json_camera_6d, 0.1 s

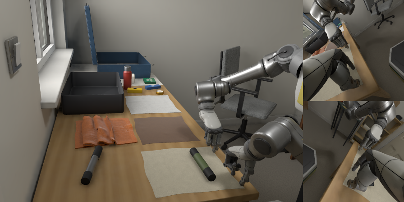R 248 185 1014, -4 93 36, 19 37 -91, 19, tips 14 25 134, 17 74 135, 6 47 79, -11 43 71. L 293 256 838, -4 93 36, 29 36 -89, 21, tips 14 -24 134, 17 -76 136, 7 -47 80, -11 -44 72. Base. Camera 551, 5 -93 -36
{"right": {"position": [0.248, 0.185, 1.014], "rotation": [0.981, -0.028, 0.191, 0.188, 0.366, -0.911], "gripper": 0.019, "thumb": [0.014, 0.025, 0.134], "index": [0.017, 0.074, 0.135], "middle": [0.006, 0.047, 0.079], "ring": [-0.011, 0.043, 0.071]}, "left": {"position": [0.293, 0.256, 0.838], "rotation": [0.956, -0.065, 0.286, 0.290, 0.356, -0.888], "gripper": 0.021, "thumb": [0.014, -0.024, 0.134], "index": [0.017, -0.076, 0.136], "middle": [0.007, -0.047, 0.080], "ring": [-0.011, -0.044, 0.072]}, "base": [0.000, 0.000, 0.000]}

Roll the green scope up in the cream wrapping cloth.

{"right": {"position": [0.248, 0.186, 1.015], "rotation": [0.981, -0.028, 0.191, 0.188, 0.366, -0.911], "gripper": 0.015, "thumb": [0.014, 0.029, 0.133], "index": [0.017, 0.070, 0.134], "middle": [0.006, 0.047, 0.081], "ring": [-0.010, 0.043, 0.071]}, "left": {"position": [0.293, 0.257, 0.839], "rotation": [0.956, -0.064, 0.287, 0.290, 0.356, -0.888], "gripper": 0.003, "thumb": [0.015, -0.038, 0.131], "index": [0.019, -0.060, 0.132], "middle": [0.007, -0.047, 0.076], "ring": [-0.011, -0.044, 0.069]}, "base": [0.000, 0.000, 0.000]}
